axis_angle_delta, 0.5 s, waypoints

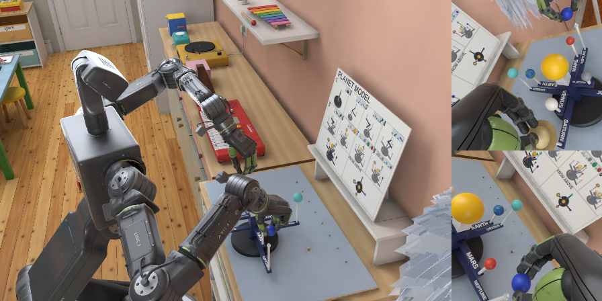R 348 -402 970, 1 1 -100, 98 22 1, 20, tips 14 28 124, 24 63 125, 6 64 126, -10 43 56, -22 42 51. L 406 -140 974, -1 0 -100, -51 86 0, 4, tips 15 -38 124, 24 -56 125, 6 -56 125, -10 -40 66, -22 -39 60. Base. Camera -126 -1162 1802, 36 76 -54, 89 -45 -5

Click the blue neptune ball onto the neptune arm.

right position: -1.0 -0.9 -2.0; rotation: -0.09 0.08 0.99 3.4; gripper: 0.6; thumb: 0.3 1.5 -0.4; index: -0.1 -0.8 -0.2; middle: 0.0 -0.7 -0.3; ring: 0.0 0.0 0.0; little: 0.1 0.0 0.1
left position: 0.1 0.1 -0.2; rotation: -0.12 -0.99 -0.10 0.5; gripper: 0.4; thumb: 0.0 0.0 0.1; ring: 0.0 0.0 0.0; little: 0.0 0.0 -0.1
base: 0.0 0.0 0.0
